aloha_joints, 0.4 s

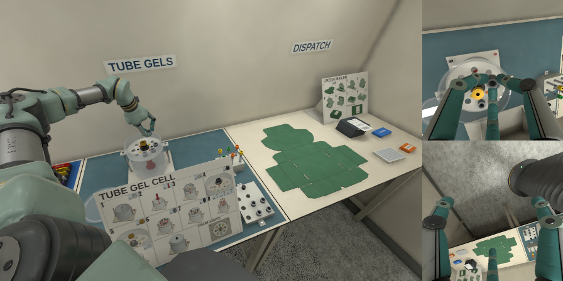R joints 6 115 19 106 -106 132 65, 308 -460 1345, 0 0 -100, 0 100 0, 142, tips 0 -82 147, 71 41 147, -71 41 147. L joints 108 79 -119 75 -102 74 -43, 474 631 1068, 29 0 -96, 92 -27 28, 17, tips 0 16 147, 14 -8 146, -14 -8 146. Torso joints 505. Base. Head 33 40. Camera 95 47 1549, 64 41 -65, 54 -84 0
[1.880, 1.385, -2.082, 1.304, -1.789, 1.283, -0.747, 0.12, 0.000, 0.016, 0.147, 0.014, -0.008, 0.146, -0.014, -0.008, 0.146, 0.098, 2.010, 0.337, 1.852, -1.857, 2.312, 1.134, 1.00, 0.000, -0.082, 0.147, 0.071, 0.041, 0.147, -0.071, 0.041, 0.147, 0.505, 0.000, 0.000, 0.000, 0.572, 0.700]

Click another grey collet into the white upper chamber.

[1.772, 1.368, -2.078, 1.275, -1.708, 1.160, -0.730, 0.02, 0.000, 0.008, 0.143, 0.004, -0.002, 0.141, -0.005, -0.002, 0.141, 0.098, 2.010, 0.337, 1.852, -1.857, 2.312, 1.134, 1.00, 0.000, -0.082, 0.147, 0.071, 0.041, 0.147, -0.071, 0.041, 0.147, 0.505, 0.000, 0.000, 0.000, 0.571, 0.700]
